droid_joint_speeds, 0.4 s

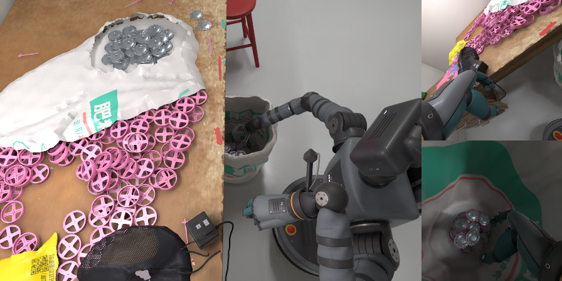R joints 9 55 -40 75 35 -40 51, 375 -396 209, -19 8 -98, 88 -43 -21, 79, tips 15 0 124, 24 94 125, 7 93 125, -10 40 66, -22 39 59. L joints 132 43 -75 117 102 -104 77, 341 103 776, 0 0 -100, -100 0 0, 42, tips 15 -18 124, 23 -75 125, 6 -75 125, -10 -40 66, -22 -39 60. Torso joints 288. Camera 431 276 1511, 7 -46 -88, -100 -4 -6

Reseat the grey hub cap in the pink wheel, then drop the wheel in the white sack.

[-0.11, 0.58, 0.21, 0.81, 0.27, -0.42, 0.20, 0.18, 0.000, 0.000, 0.000, 0.000, 0.000, 0.000, 0.000, 0.000, 0.000, 0.000, 0.000, 0.000, 0.000, 0.000, 0.000, 0.00, 0.00, 0.00, 0.00, 0.00, 0.00, 0.00, 0.56, 0.000, 0.000, 0.000, 0.000, 0.000, 0.000, 0.000, 0.000, 0.000, 0.000, 0.000, 0.000, 0.000, 0.000, 0.000, 0.000]
